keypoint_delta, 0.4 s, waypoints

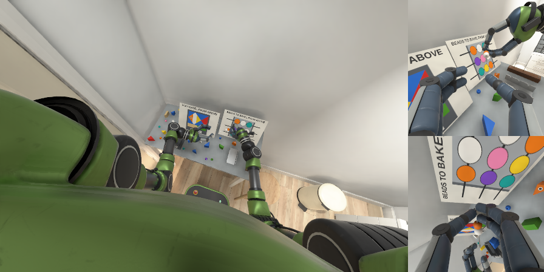R 191 793 440, -26 63 73, 15 78 -61, 0, tips 0 -8 146, 12 8 147, -12 8 147. L 39 793 420, 90 22 38, 37 8 -93, 32, tips 0 25 146, 12 -24 147, -12 -24 147. Base. Camera 957, 0 90 44, 100 0 0

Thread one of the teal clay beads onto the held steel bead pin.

R490514471519501507518507500t500504498i500496498m500495498 L419514505453602480492555482t500500499i500499500m500500500 B500500500
